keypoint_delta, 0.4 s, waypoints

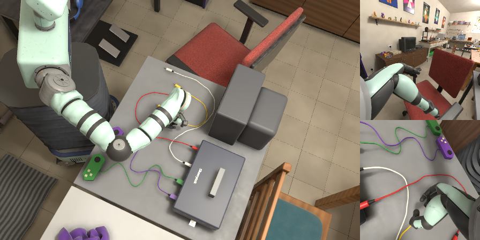R 60 1255 497, 53 84 -11, -85 53 -1, 13, tips 14 21 91, 14 58 91, 5 36 62. L -65 1070 1092, 45 65 -61, -82 3 -57, 81, tips 13 10 103, 18 -89 104, 3 -89 105. Base. Camera 1305, 5 92 39, 100 -5 0

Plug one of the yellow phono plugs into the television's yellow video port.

R514488553455522468468510498t500500500i500500500m500501499 L500500500 B500500500
